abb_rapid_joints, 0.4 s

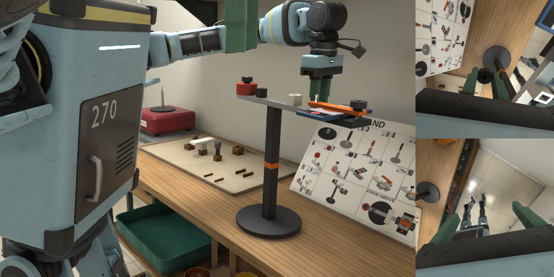R joints 122 44 -74 104 -64 115 -111, 373 -216 495, 0 0 -100, 0 -100 0, 110. L joints 110 45 -90 88 97 -98 5, 503 283 336, 0 1 -100, -61 -79 -1, 28. Torso joints 511. Base. Camera 432 -654 498, -22 94 -27, 97 23 0
T_ROB_R: MoveAbsJ [121.8,43.5,-74.0,104.1,-64.4,115.1,-111.4], vmax, fine, tool0;
T_ROB_R: g_MoveTo 110.0;
T_ROB_L: MoveAbsJ [109.9,45.2,-90.2,88.1,96.8,-98.3,5.4], vmax, fine, tool0;
T_ROB_L: g_MoveTo 28.1;
Set_torso [510.5];
Set_base [0.0,0.0,0.0];

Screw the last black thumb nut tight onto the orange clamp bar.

T_ROB_R: MoveAbsJ [122.4,43.5,-73.7,104.2,-64.2,115.4,-111.1], vmax, fine, tool0;
T_ROB_L: MoveAbsJ [116.7,33.2,-89.7,80.4,102.4,-102.6,23.1], vmax, fine, tool0;
T_ROB_L: g_MoveTo 0.0;
Set_torso [508.8];
Set_base [0.1,0.0,0.0];
